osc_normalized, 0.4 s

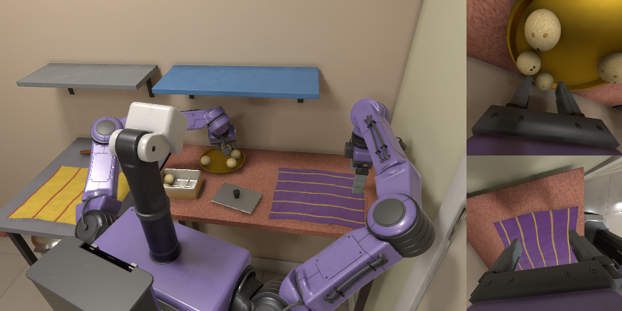R 537 -314 909, 0 0 -100, -97 -24 0, 94. L 625 172 839, 49 14 -86, -44 89 -10, 49. Base. Camera -252 -359 1536, 70 40 -59, 46 -89 -6

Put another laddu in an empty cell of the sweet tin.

[0.000, 0.000, 0.000, 0.000, 0.000, 0.000, -1.00, 0.016, 0.006, -0.050, 0.000, 0.000, 0.000, -0.04, 0.000, 0.000, 0.000]
